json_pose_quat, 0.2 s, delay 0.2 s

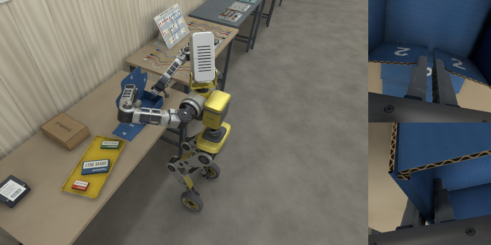R 454 -76 41, 47 3 -88, -4 100 1, 11. L 443 161 75, 1 -1 -100, -100 -4 -1, 9. Base. Camera -373 1042 1199, 31 -62 -72, -88 -47 3
{"right": {"position": [0.454, -0.076, 0.041], "rotation": [0.243, -0.019, 0.970, 0.011], "gripper": 0.011}, "left": {"position": [0.443, 0.161, 0.075], "rotation": [0.000, -0.722, 0.691, -0.007], "gripper": 0.009}, "base": [0.000, 0.000, 0.000]}

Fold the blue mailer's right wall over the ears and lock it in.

{"right": {"position": [0.456, -0.075, 0.027], "rotation": [0.242, -0.020, 0.970, 0.005], "gripper": 0.010}, "left": {"position": [0.444, 0.164, 0.062], "rotation": [-0.001, -0.722, 0.692, -0.001], "gripper": 0.012}}
